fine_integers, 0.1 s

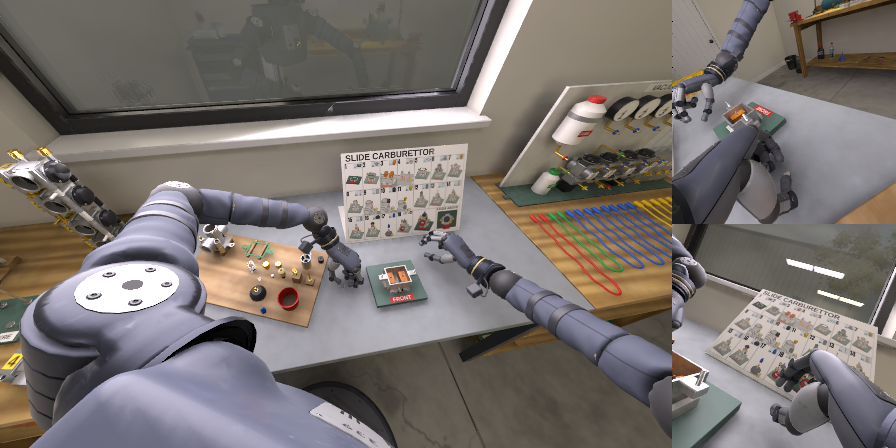R 625 24 47, 12 68 -72, 49 59 64, 23, tips 15 28 124, 23 65 125, 6 66 125, -10 41 66, -22 39 59. L 393 188 10, -32 -14 -94, -25 97 -6, 10, tips 17 -30 106, 18 -65 107, 6 -44 75, -10 -40 66, -21 -39 60. Base. Head 32 48. Camera 117 42 632, 56 36 -74, 54 -84 0
62489,2379,4728,-7827,-27289,-11401,2296,1492,2778,12411,2329,6536,12518,600,6611,12506,-994,4051,6610,-2155,3859,5923,39297,18818,1023,3418,-27805,1394,967,1731,-2953,10636,1755,-6477,10734,631,-4364,7471,-1024,-3997,6634,-2138,-3903,5991,0,0,0,5660,8383

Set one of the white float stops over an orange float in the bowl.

62493,2389,4716,-7827,-27286,-11400,2279,1505,2753,12416,2338,6472,12481,597,6544,12505,-1001,4084,6620,-2128,3852,5914,39175,18851,-93,3546,-27789,1417,990,1759,-2926,10630,1743,-6492,10725,577,-4365,7456,-1049,-3983,6573,-2073,-3906,5976,-6,1,0,5654,8383
